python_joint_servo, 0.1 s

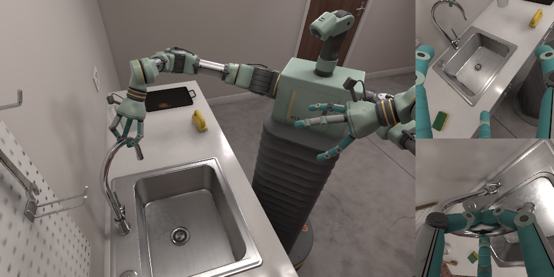R joints 121 74 -104 93 112 -91 -109, 550 -513 327, 54 -7 -84, -76 39 -52, 10, tips 0 -12 141, 7 -2 138, -18 10 145. L joints 90 37 -40 120 -95 93 -97, 372 26 464, 5 -81 -58, -96 -20 20, 142, tips 0 82 147, 71 -41 147, -71 -41 147. Torso joints 472. Camera 947 21 883, -65 -36 -67, -48 88 0
right.servo_j([2.115, 1.283, -1.809, 1.632, 1.947, -1.590, -1.903])
right.gripper.move(0.010)
right.move_thumb(0.000, -0.012, 0.141)
right.move_index(0.007, -0.002, 0.138)
right.move_middle(-0.018, 0.010, 0.145)
left.servo_j([1.564, 0.642, -0.696, 2.101, -1.653, 1.615, -1.691])
left.gripper.move(0.142)
left.move_thumb(0.000, 0.082, 0.147)
left.move_index(0.071, -0.041, 0.147)
left.move_middle(-0.071, -0.041, 0.147)
torso.move(0.472)

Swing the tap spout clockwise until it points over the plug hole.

right.servo_j([2.129, 1.290, -1.807, 1.659, 1.947, -1.607, -1.868])
right.gripper.move(0.011)
right.move_thumb(0.000, 0.005, 0.132)
right.move_index(-0.012, -0.007, 0.126)
right.move_middle(0.015, -0.009, 0.121)
left.servo_j([1.565, 0.646, -0.689, 2.111, -1.649, 1.615, -1.682])
